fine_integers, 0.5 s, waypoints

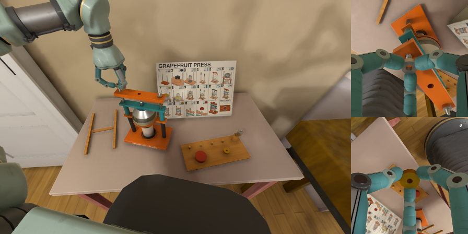R 336 -368 337, 1 0 -100, -65 76 0, 23, tips 0 -19 146, 18 9 146, -16 10 146. L 491 312 296, 2 1 -100, 100 -6 2, 16, tips 0 16 132, 15 -8 132, -14 -6 132. Base. Camera 103 16 600, 67 14 -73, 20 -98 0
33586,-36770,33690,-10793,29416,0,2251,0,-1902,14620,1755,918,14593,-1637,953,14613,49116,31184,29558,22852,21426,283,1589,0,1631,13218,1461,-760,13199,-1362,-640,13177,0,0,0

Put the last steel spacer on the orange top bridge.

33578,-36787,33702,-10791,29413,15,766,100,-687,14118,192,119,13748,-123,-75,13763,49137,31120,28734,22930,21496,247,169,0,1413,13102,1124,-529,13000,-1049,-450,12990,4,6,0
